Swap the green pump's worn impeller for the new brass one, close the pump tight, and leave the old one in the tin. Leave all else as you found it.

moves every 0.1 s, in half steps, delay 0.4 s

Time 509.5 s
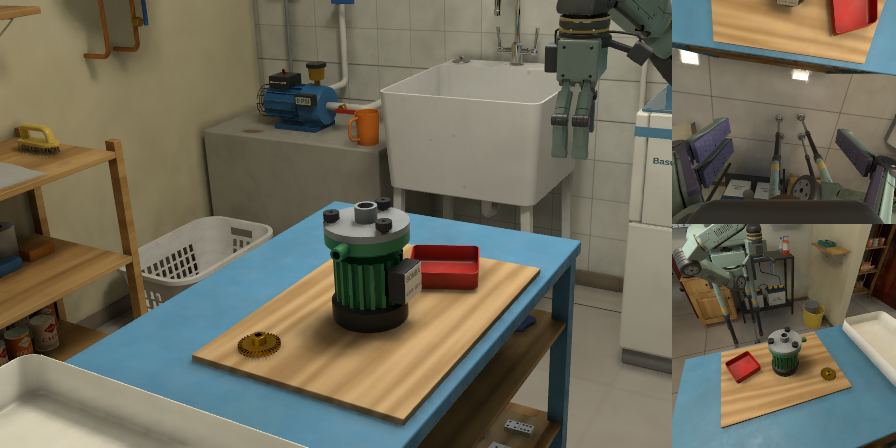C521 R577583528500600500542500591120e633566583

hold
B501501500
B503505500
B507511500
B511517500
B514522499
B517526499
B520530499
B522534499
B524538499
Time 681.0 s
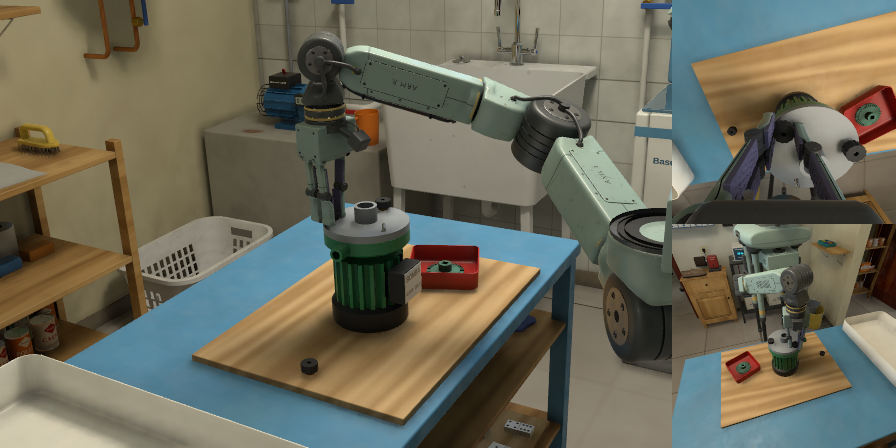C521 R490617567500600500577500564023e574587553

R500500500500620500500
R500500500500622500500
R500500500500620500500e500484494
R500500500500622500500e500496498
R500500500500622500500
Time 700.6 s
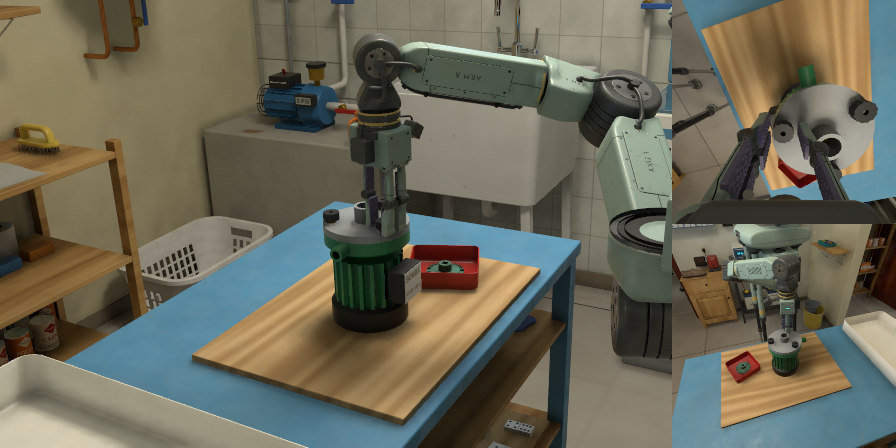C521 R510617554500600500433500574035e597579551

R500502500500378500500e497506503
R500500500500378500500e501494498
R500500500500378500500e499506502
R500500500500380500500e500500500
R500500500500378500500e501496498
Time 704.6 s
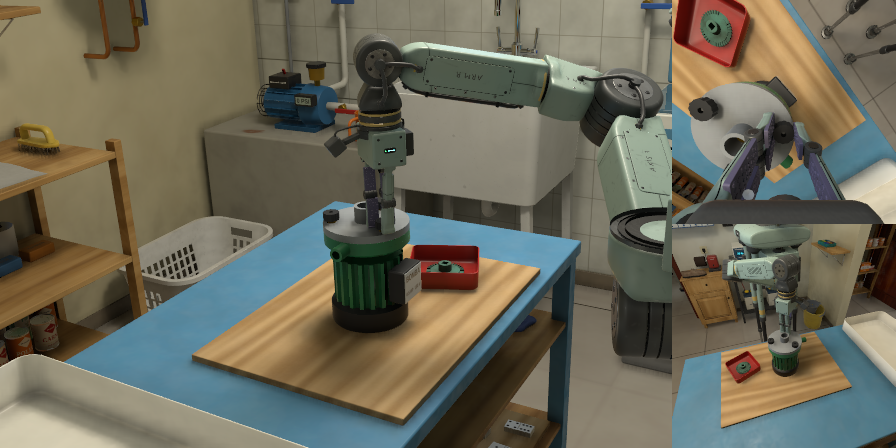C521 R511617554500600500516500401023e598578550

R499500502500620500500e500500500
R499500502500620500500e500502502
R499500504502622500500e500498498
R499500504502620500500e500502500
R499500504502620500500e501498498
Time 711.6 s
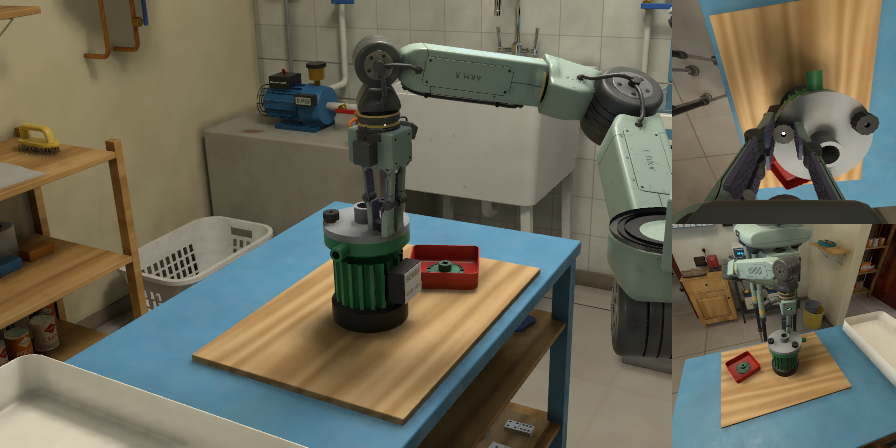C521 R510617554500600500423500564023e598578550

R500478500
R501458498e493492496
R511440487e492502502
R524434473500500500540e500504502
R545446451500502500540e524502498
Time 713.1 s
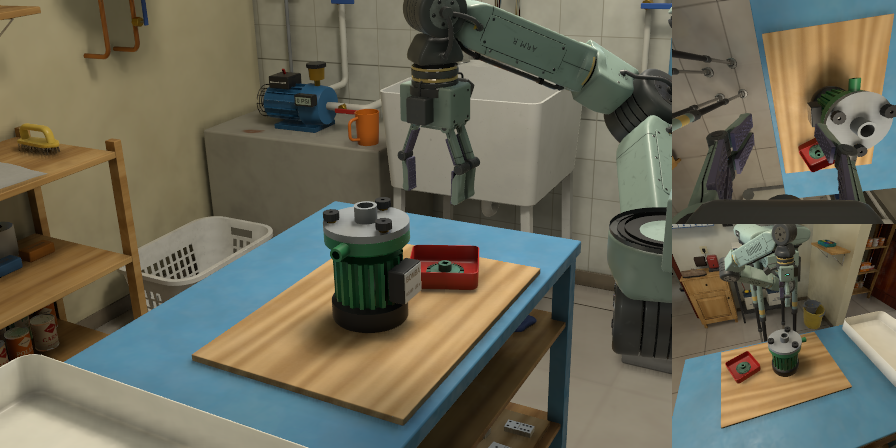C521 R529597534499600501423499564080e608579549

hold
hold
hold
hold
hold
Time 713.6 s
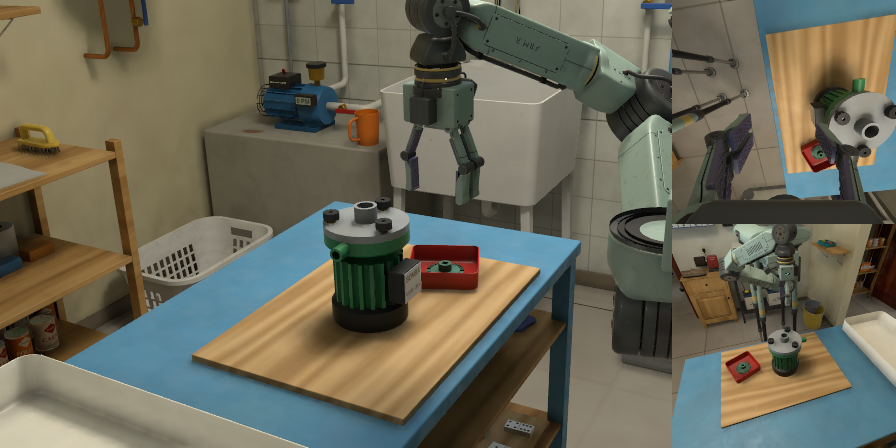C521 R530597533500600500423500564080e608579549

hold
hold
hold
hold
hold
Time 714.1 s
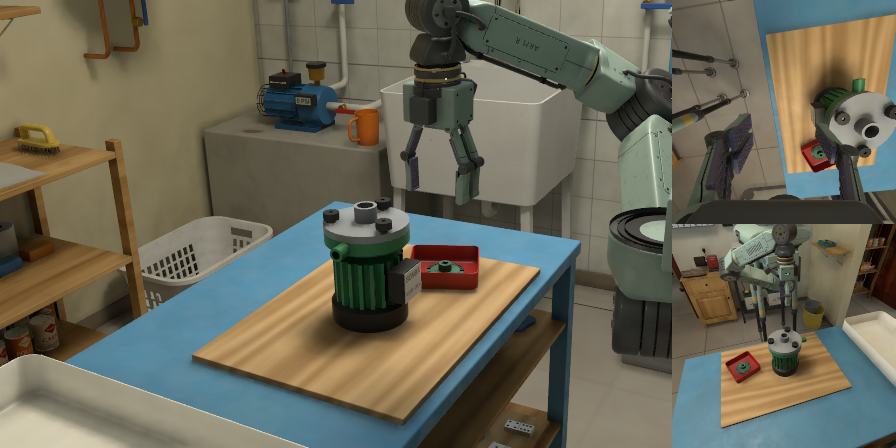C521 R530597533500600500423500564080e608579549

done
